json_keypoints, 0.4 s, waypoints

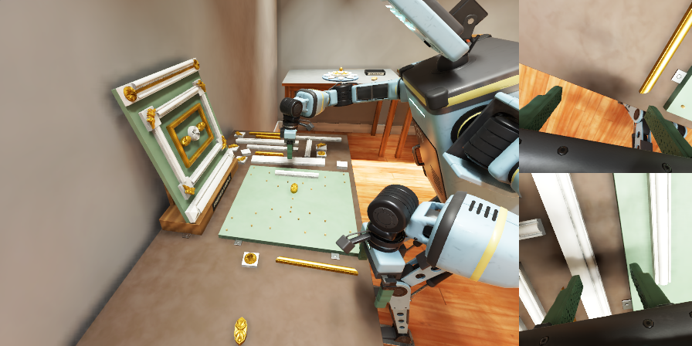R 567 -151 79, 0 0 -100, -6 100 0, 63. L 299 451 97, 0 0 -100, 19 -98 0, 110. Base. Camera 441 850 623, 22 -81 -54, -97 -24 -5
{"right": {"points": [567.3, -150.7, 199.0, 569.4, -192.5, 79.1, 564.5, -109.6, 78.9]}, "left": {"points": [298.9, 451.2, 216.7, 311.2, 387.5, 96.6, 285.9, 515.1, 96.8]}, "base": [0.0, 0.0, 0.000]}

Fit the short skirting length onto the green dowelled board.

{"right": {"points": [584.4, -190.0, 163.9, 587.5, -231.7, 44.0, 581.6, -148.8, 43.8]}, "left": {"points": [298.8, 451.3, 216.6, 311.1, 387.6, 96.5, 285.7, 515.1, 96.7]}}
